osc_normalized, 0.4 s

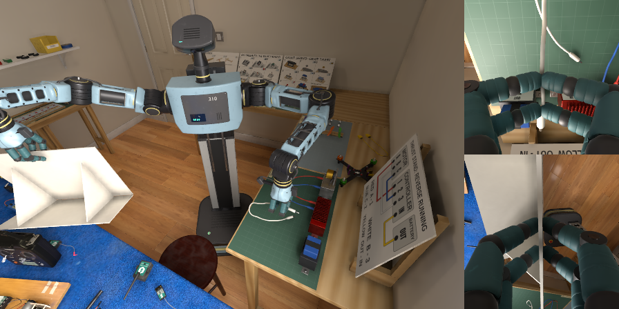R 405 -549 392, -17 0 -99, -99 0 17, 0, tips 18 -6 130, 19 6 130, -19 6 130, -19 -6 130. L 493 268 143, 2 3 -100, -86 52 0, 0, tips 19 6 108, 19 -7 108, -19 -7 108, -19 7 109. Base. Camera 986 129 800, -78 -3 -62, 2 100 -8

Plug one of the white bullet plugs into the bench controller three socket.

[0.000, 0.000, 0.000, 0.000, 0.000, 0.000, 1.00, 0.000, 0.000, 0.000, 0.000, 0.000, 0.000, 0.000, 0.000, 0.000, 0.000, 0.000, 0.000, -0.364, 0.079, -0.365, 0.021, -0.008, 0.022, 1.00, 0.000, 0.002, 0.007, 0.000, 0.000, 0.000, 0.000, 0.000, 0.000, 0.000, 0.000, 0.000, 0.000, 0.000, 0.000]
